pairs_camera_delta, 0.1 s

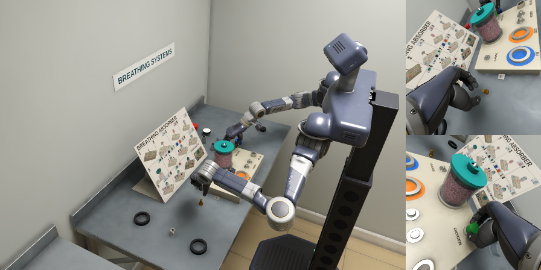R 158 63 1750, -6 83 55, -97 9 -24, 20, tips 11 27 123, 18 62 125, -1 63 124, -11 43 56, -22 42 51. L 3 242 1431, -3 83 56, 24 55 -80, 20, tips 15 -30 124, 24 -64 125, 6 -64 125, -10 -40 66, -21 -39 59. Base. Camera 1928, 3 -83 -56

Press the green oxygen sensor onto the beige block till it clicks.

R: position x=-1 y=+1 z=+6 rotation rx=+0.1 ry=+0.6 rz=-0.3 grip=-15 thumb thumb_x=+8 thumb_y=+38 thumb_z=-16 index index_x=+2 index_y=-19 index_z=-7 middle middle_x=+6 middle_y=-16 middle_z=-7 ring ring_x=+0 ring_y=+0 ring_z=+0 little little_x=+1 little_y=+0 little_z=+0 | L: position x=-2 y=+0 z=+2 rotation rx=-0.1 ry=+0.1 rz=-0.1 grip=-1 thumb thumb_x=+0 thumb_y=+0 thumb_z=+0 index index_x=+0 index_y=+0 index_z=+0 middle middle_x=+0 middle_y=+0 middle_z=+0 ring ring_x=+0 ring_y=+0 ring_z=+0 little little_x=+0 little_y=+0 little_z=+1 | base forward=+0 left=+0 turn_left=+0.0
